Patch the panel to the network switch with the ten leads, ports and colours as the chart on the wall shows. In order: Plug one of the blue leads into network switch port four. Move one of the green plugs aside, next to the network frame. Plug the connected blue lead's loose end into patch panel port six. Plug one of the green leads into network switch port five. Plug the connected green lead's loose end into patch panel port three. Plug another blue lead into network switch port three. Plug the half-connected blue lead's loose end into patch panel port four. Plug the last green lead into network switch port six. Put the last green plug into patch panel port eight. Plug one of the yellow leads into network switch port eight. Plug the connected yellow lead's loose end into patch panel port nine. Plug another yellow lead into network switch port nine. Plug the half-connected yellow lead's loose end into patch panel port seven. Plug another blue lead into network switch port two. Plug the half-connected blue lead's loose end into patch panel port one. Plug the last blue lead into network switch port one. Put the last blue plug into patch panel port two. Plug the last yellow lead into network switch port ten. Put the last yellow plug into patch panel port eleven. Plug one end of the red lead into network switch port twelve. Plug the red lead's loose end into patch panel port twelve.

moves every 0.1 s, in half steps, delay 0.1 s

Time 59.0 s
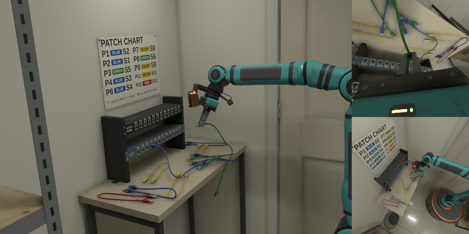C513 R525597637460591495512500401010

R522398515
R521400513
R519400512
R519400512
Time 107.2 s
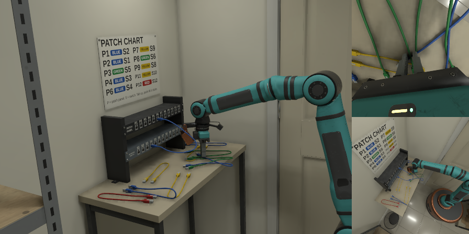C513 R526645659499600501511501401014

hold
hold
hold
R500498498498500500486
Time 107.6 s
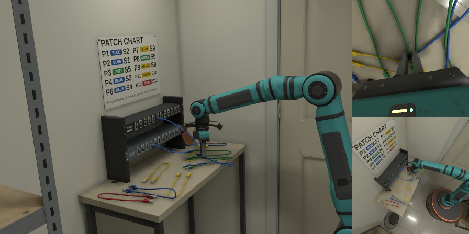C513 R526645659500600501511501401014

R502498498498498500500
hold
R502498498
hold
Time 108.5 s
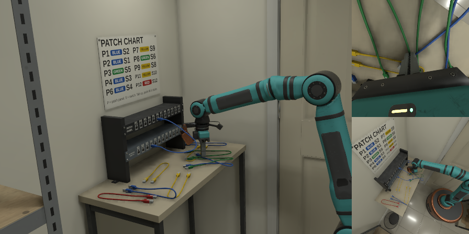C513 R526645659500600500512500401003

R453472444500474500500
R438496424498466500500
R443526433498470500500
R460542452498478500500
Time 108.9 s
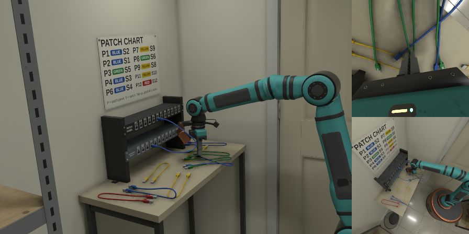C513 R519642651500600500525500403003

R480536474
hold
R498510493499498502500
hold
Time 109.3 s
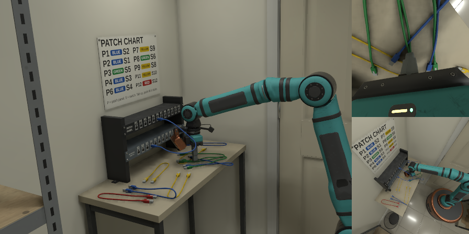C513 R516646647501600500532499405000

hold
hold
R501498498500500500500
hold
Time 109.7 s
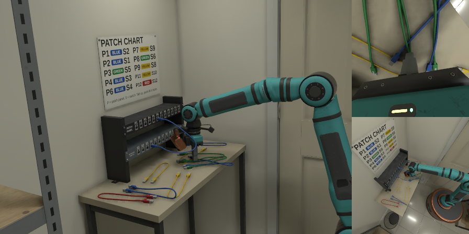C513 R516646647501600500532500405000

hold
hold
hold
R503498499500500500500
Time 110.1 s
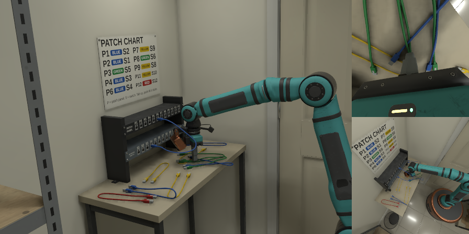C513 R515646647501600500532500405000

hold
hold
hold
hold
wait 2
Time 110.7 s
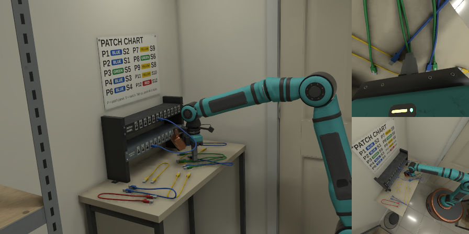C513 R515646647501600500532500405000

hold
R501506498499500502523
R497510497498500506500
R491500495494500517500
R484484492490500530500
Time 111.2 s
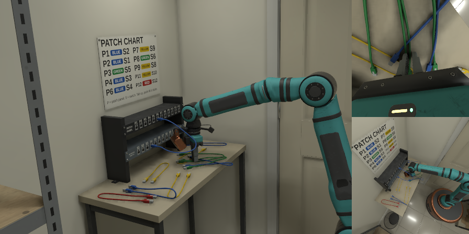C513 R515647646499600500532500405023

R476476490484500547500
R472472490480500561500
R468476489476502570500
R466480488475502574500
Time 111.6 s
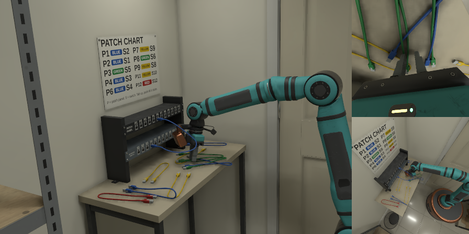C513 R511644645475596491532499405023

R466482488474502576500
R467482491474502576500
R473484493479502567500
R479486495484502554500
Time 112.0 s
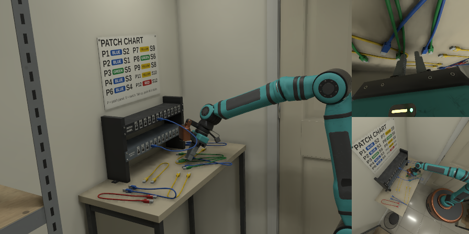C513 R506642643440577478532498405023

R488490498490502535500
hold
R498496499
R501496498499500504500
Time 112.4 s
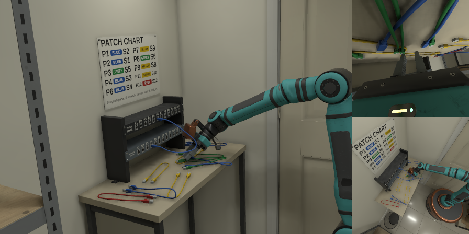C513 R503641643427564475532499405023

hold
hold
hold
hold
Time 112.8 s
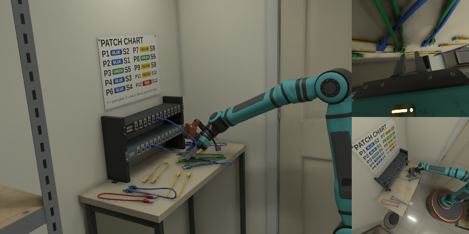C513 R503641642426563475532499405023

hold
R501498498
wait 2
R500492506503514497500
R499486516505530491500
R500478527504548487500
R499474535505560483500
R499472536504560482500
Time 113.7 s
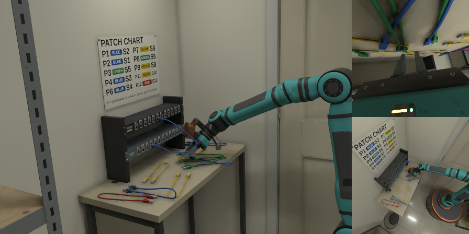C513 R503639645427567488516499401023

R498474532502552486500
R497482522502536492500
R500488512502520496500
hold
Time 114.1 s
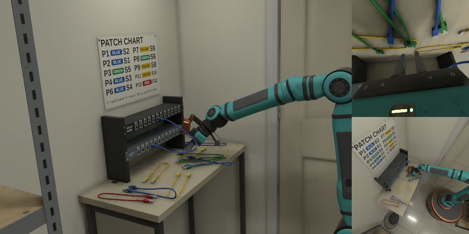C513 R503636650431572507490500401023

hold
hold
hold
R496514499
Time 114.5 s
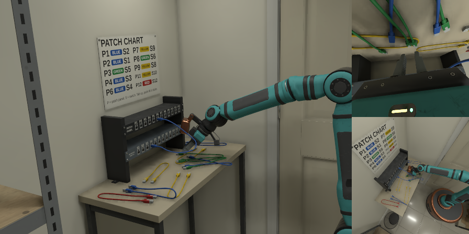C513 R503636650432572509488501401023

R490530497
R486542498500500502500
R486540498
R492528497
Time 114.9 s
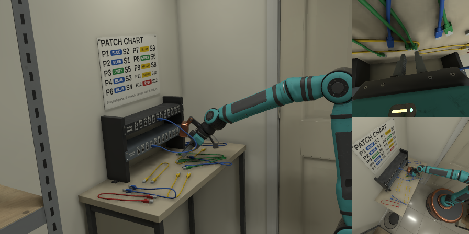C513 R501641650431572509488501401023

R496514499
hold
hold
hold
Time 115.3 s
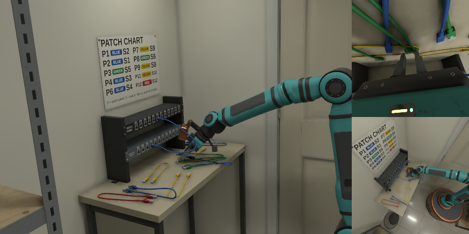C513 R500643650431572509488501401023

hold
R500504500
R498508500
R498512500
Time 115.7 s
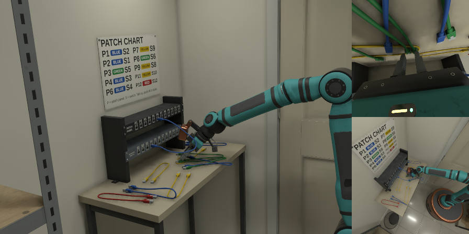C513 R500643650431572509488500401023

R498514500
R502498500500500500500
hold
hold
